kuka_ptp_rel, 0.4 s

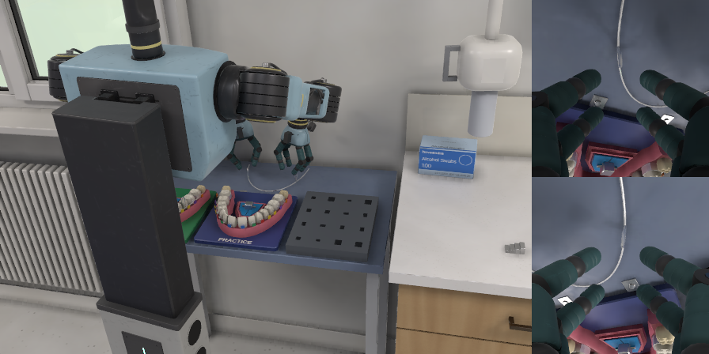R joints 65 12 -86 45 -96 74 -42, 539 -91 64, -14 13 -98, -28 -96 -9, 30, tips 18 -23 131, 19 23 131, -19 23 131, -19 -22 131. L joints 74 14 -105 58 -82 63 -15, 518 54 71, -10 -16 -98, 53 -84 8, 30, tips 19 23 131, 19 -23 131, -19 -23 131, -19 23 131. Torso joints 851. Base. Camera -851 -679 913, 78 38 -50, 40 -91 -8

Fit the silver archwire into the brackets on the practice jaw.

R: PTP_REL {A1 -0.01, A2 0.11, A3 0.01, A4 0.14, A5 0.00, A6 0.00, A7 0.02}
R: GRIP(30.0)
L: PTP_REL {A1 -0.15, A2 -0.25, A3 0.01, A4 -0.35, A5 -0.01, A6 -0.04, A7 -0.09}
L: GRIP(30.7)
